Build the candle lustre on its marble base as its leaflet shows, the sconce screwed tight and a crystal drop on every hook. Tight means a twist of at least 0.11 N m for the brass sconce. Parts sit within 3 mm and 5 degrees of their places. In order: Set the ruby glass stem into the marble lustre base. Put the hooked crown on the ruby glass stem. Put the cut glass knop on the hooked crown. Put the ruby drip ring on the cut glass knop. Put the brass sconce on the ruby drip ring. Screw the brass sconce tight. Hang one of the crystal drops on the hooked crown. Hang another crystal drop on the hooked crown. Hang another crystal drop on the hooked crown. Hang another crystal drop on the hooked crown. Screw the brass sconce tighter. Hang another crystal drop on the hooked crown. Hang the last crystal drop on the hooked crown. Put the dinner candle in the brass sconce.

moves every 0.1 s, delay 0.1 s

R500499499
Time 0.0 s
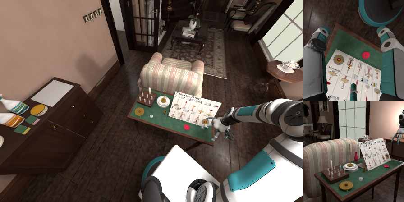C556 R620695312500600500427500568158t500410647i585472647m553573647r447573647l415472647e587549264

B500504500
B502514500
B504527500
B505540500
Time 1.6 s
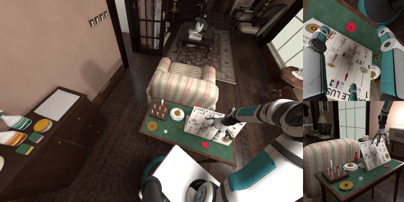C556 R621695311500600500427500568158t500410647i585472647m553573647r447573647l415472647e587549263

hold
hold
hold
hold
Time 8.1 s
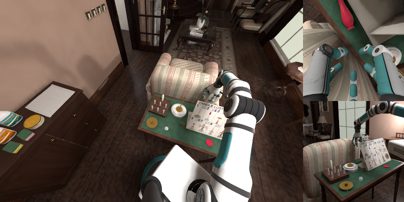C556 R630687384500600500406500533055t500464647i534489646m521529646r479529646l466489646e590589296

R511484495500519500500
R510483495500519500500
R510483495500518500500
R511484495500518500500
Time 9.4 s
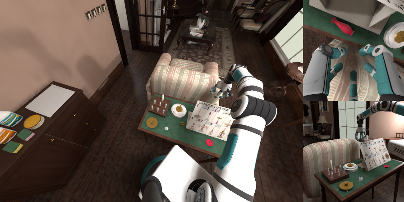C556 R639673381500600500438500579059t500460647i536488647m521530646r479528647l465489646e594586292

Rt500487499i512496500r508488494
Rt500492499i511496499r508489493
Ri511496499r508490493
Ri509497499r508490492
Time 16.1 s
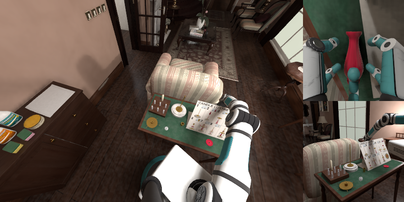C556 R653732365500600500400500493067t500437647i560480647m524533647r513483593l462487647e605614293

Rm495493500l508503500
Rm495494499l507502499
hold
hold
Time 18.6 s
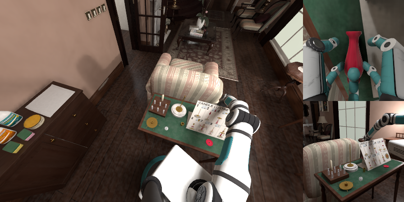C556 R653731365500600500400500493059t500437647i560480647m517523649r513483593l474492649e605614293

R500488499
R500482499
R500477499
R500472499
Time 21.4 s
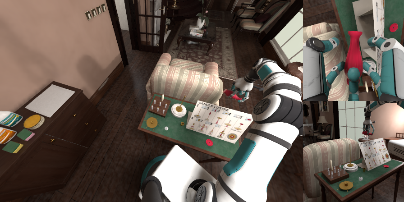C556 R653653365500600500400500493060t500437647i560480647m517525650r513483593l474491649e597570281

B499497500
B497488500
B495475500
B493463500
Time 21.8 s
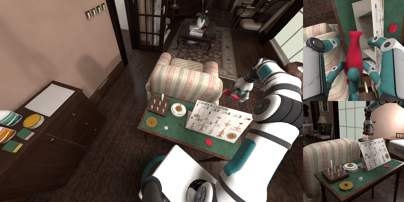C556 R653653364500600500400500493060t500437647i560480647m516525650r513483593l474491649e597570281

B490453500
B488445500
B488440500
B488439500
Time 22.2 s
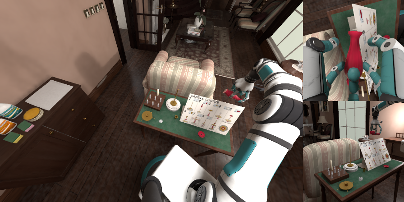C556 R653653364500600500400500493060t500437647i560480647m516525650r513483593l474491649e596570283

B488440500
B488445500
B490452500
B492462500
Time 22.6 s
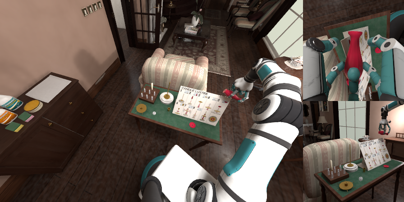C556 R653653365500600500400500493060t500437647i560480647m516525650r513483593l474491649e595571284

B494474500
B497487500
hold
hold
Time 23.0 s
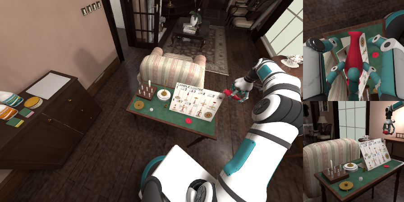C556 R653653365499600501400500493060t500437647i560480647m516525650r513483593l474491649e596571282

hold
hold
hold
hold
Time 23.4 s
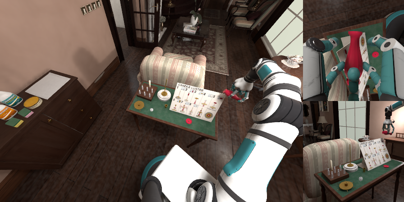C556 R653653365500600500400500493060t500437647i560480647m516525650r513483593l474491649e597570281

hold
R498498499500499499500
R489496503498496496500
R478495508496492492500
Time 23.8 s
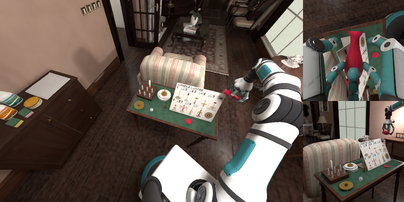C556 R652653365501600500400501492060t500437647i560480647m516525650r513483593l474491649e597570281

R471494512495488489500
R468495513494487488500
R468494513495487488500
R468496513495487488500
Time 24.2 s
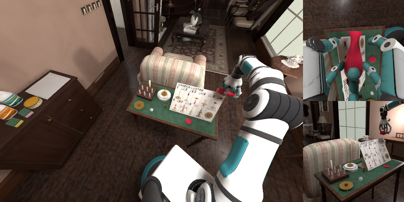C556 R640652370518598493405515474060t500437647i560480647m516525650r513483593l474491649e588567284

R468495513496487487500
R468496513497487487500
R468496512498487487500
R468497512498487486500
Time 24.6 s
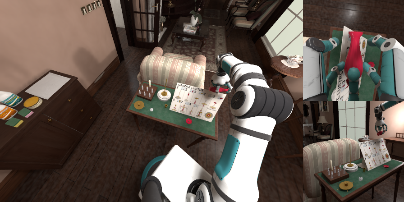C556 R625650377540591494418533452060t500437647i560480647m516525650r513483593l474491649e574564286

R468496513499486486500
R468497512499486487500
R468498512500487487500
R468498512501487486500
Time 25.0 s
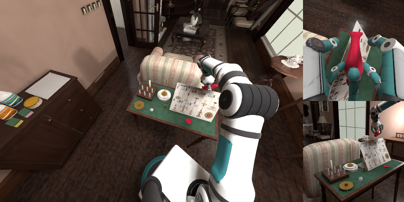C556 R614650383556583502435545438060t500437647i560480647m516525650r513483593l474492649e567562287

R468498512502487486500
R468498512503487487500
R468498512503487487500
R468499512504487487500
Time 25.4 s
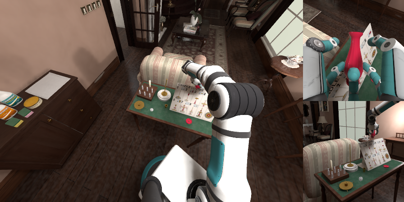C556 R600649390570569517459558430060t500437647i560480647m515526650r513483593l473492649e558561287

R469500512505486487500
R469500512505486488500
R469500511505487488500
R469500511506487488500
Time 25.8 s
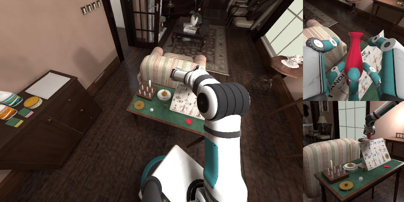C556 R587649396576553536486568428060t500437647i560480647m515526650r513483593l473492649e550562287

R470501512507487488500
R470501512508487488500
R470501512509486489500
R470501512509486489500
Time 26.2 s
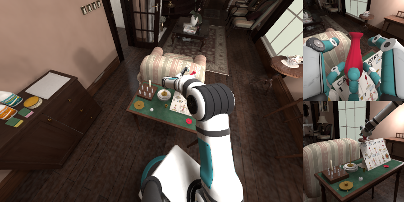C556 R574650403575535556512576436060t500437647i560480647m515526650r513483593l473492649e543565288

R471502512509487490500
R470502512510487490500
R470502513510486490500
R470503513510486491500
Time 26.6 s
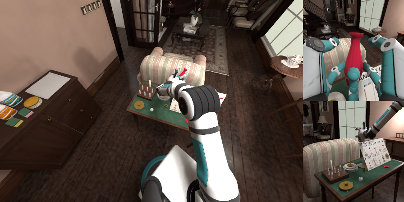C556 R560651409566515574536580452060t500437647i560480647m515526650r513483593l473492649e538570291

R471502513511487492500
R472503512512487492500
R471503513513486493500
R471503513512486493500
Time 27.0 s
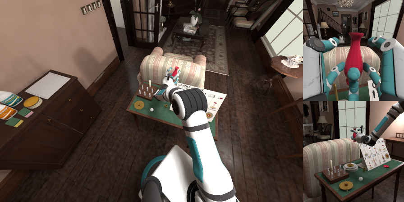C556 R547653416551495586553581474060t500437647i560480647m515526650r513483593l473492649e535578295

R475502511511488494500
R480502508509490496500
R489500504506494498500
hold
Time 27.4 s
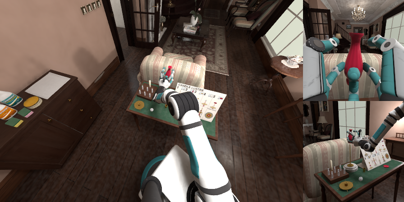C556 R536654421535479591561579495060t500437647i560480647m515526650r513483593l473492649e533589299

hold
hold
hold
hold
R506497497497500499500
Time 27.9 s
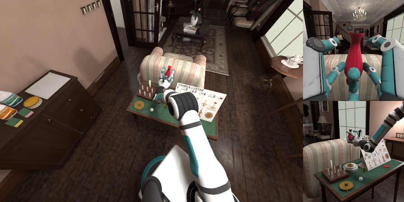C556 R536654421535478591561579496060t500437647i560480647m515526650r513483593l473492649e533590300

R512496494493500499500
R515496493492500499500
R514496494493501498500
R509497496496501499500
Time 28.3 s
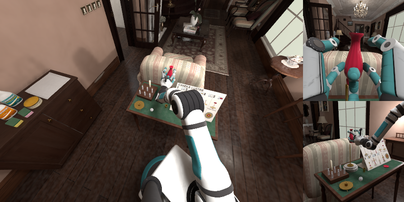C556 R541654419534486593563577489060t500437647i560480647m515526650r513483593l473492649e536584298

hold
R499498498500500500500
hold
hold
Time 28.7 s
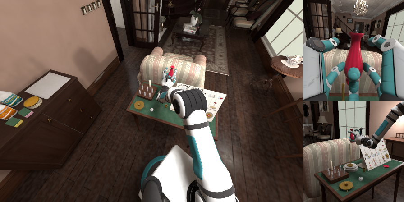C556 R542653419535488593563576486060t500437647i560480647m515526650r513483593l473492649e537582297

hold
R494499501
R488499504
R485500505
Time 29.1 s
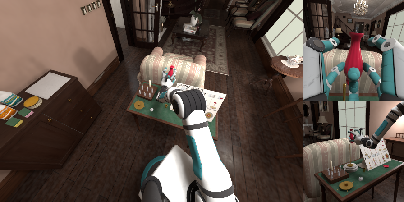C556 R540654420535488593563576486060t500437647i560480647m515526650r513483593l473492649e536582298

R488501503
R493504501
R498504499
R500504498
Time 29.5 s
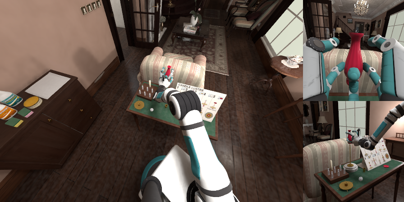C556 R536655422535488593563576486060t500437647i560480647m515526650r513483593l473492649e534586298

R500503498
R500503499
R500503499
R501504498
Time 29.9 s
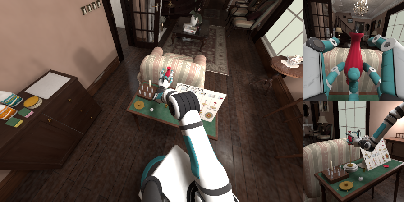C556 R536658422535488593563576486060t500437647i560480647m515526650r513483593l473492649e533588299

R500503498
R500501498
hold
hold
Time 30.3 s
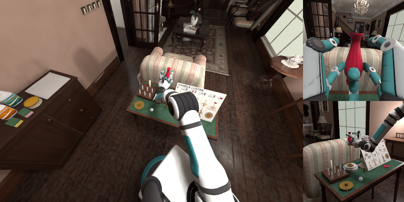C556 R536660421535488593563576486060t500437647i560480647m515526650r513483593l473492649e533589299

hold
R500507499
R500517498
R500522498
R500521498
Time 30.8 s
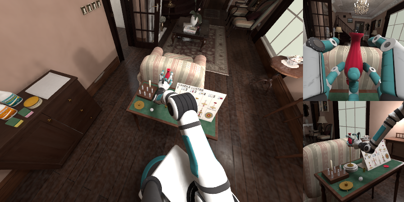C556 R536664422535488593563576486060t500437647i560480647m515526650r513483593l473492649e533592301

R500522498
R500522498
R500524498499500500500
R500525499498500500500
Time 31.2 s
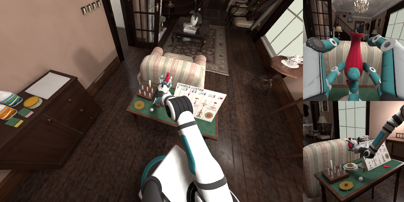C556 R536674421535488593563576486060t500437647i560480647m515526650r513483593l473492649e532601303

R500526499498500501500
R500526498498500501500
R500526498497500501500
R501526499497500501500
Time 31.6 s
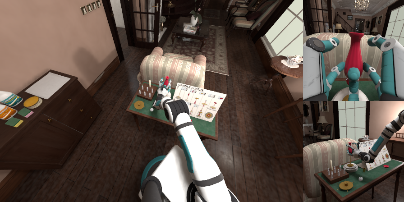C556 R536687421535491593562576484060t500437647i560480647m515526650r513483593l473492649e532610304

R501526499498500501500
R500527498498500501500
R500526498497500501500
R500524498497500501500
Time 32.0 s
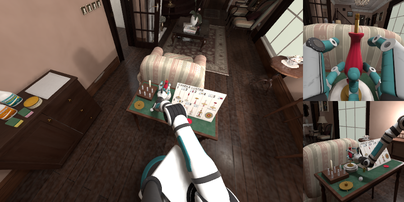C556 R536699422536495593561577481060t500437647i560480647m515526650r513483593l473492649e532620304

R500517499
R500511499
R500507498
R500505498
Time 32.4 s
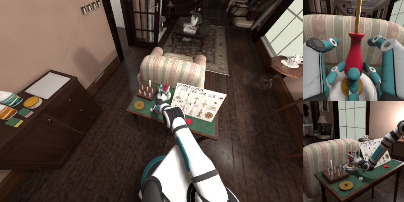C556 R536708422536498593560577478060t500437647i560480647m515526650r513483593l473492649e532627304

R500502499
hold
hold
Rm505507500l493498500
Rm504506499l494498499
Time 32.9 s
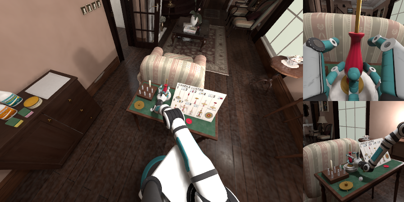C556 R536710422536498593560577479060t500437647i560480647m516526650r513483593l474492649e532630304

Rl494498499
Rm505506499l492498499
Rm504503499l493497500
R501499498m504501499
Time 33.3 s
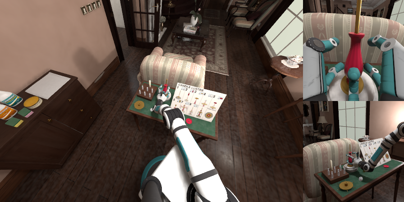C556 R536710422536498593560577479065t500437647i560480647m520532649r513483593l467490647e532629304

Rm502500498
Rl499500499
Rl499500499
Rm501500500
